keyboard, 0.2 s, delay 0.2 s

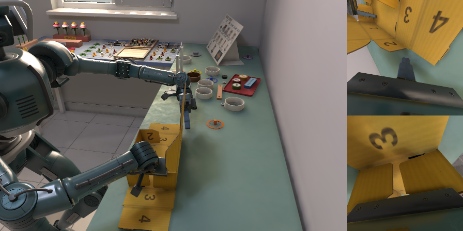R -70 636 693, 5 82 57, -99 -3 12, 70. L 55 623 958, 9 65 -75, 5 75 66, 0. Base. Camera 1415, 0 51 86, 100 0 0

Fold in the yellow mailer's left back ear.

L> a35 r2 i2 q2 l2
